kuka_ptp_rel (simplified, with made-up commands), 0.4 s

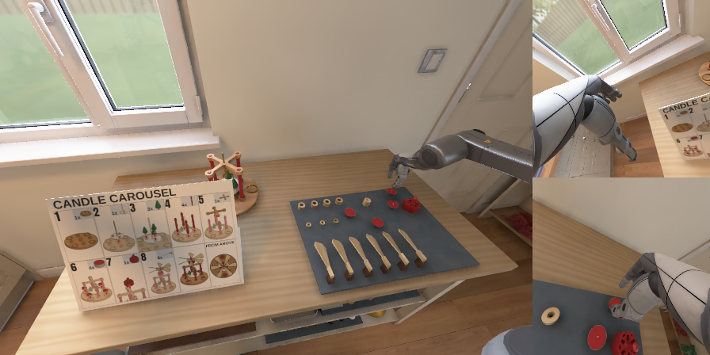R joints 33 84 -42 80 -109 45 -149, 630 -580 870, 3 1 -100, 94 -33 2, 23, tips 14 24 134, 16 78 136, 7 47 80, -10 43 71. L joints 61 123 -37 129 100 -70 51, 455 480 1227, 0 -1 -100, -97 -26 0, 104, tips 9 10 133, 25 -112 135, 6 -113 135, -11 -113 131. Torso joints 681. Base. Camera 136 -14 1388, 74 -12 -66, -16 -99 0

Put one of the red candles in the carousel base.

R: PTP_REL {A1 -1.86, A2 -1.14, A3 -0.56, A4 -4.09, A5 1.40, A6 -3.26, A7 -3.59}
L: PTP_REL {A1 0.01, A2 0.06, A3 -0.04, A4 0.03, A5 0.02, A6 0.06, A7 -0.02}
